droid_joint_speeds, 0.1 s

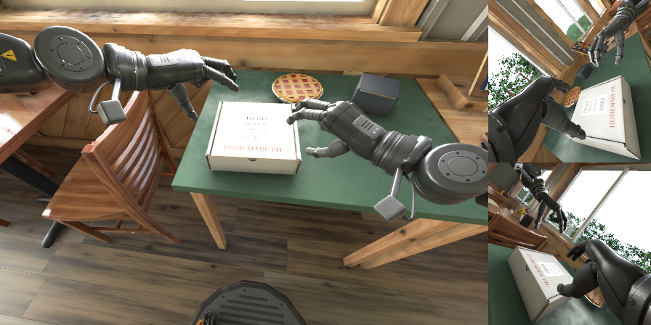R joints 127 62 -126 136 -21 -21 116, 461 -68 150, 45 54 -71, 46 55 70, 62, tips 15 8 124, 24 85 125, 6 86 125, -10 40 66, -22 39 59. L joints 154 55 -142 119 -29 10 131, 505 127 190, 35 -34 -87, -43 77 -48, 94, tips 15 8 124, 24 -101 126, 6 -101 125, -10 -40 66, -21 -39 59. Torso joints 171. Base. Camera 163 11 442, 59 9 -80, 12 -99 -2

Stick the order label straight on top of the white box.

[0.01, 0.06, -0.01, 0.03, -0.01, 0.03, -0.02, 0.35, 0.000, 0.000, 0.000, 0.000, 0.000, 0.000, 0.000, 0.000, 0.000, 0.000, 0.000, 0.000, 0.000, 0.000, 0.000, 0.03, -0.01, -0.01, 0.01, 0.01, 0.00, 0.01, 0.03, 0.000, 0.000, 0.000, 0.000, 0.000, 0.000, 0.000, 0.000, 0.000, 0.000, 0.000, 0.000, 0.000, 0.000, 0.000, 0.000, 0.000, 0.000, 0.00]
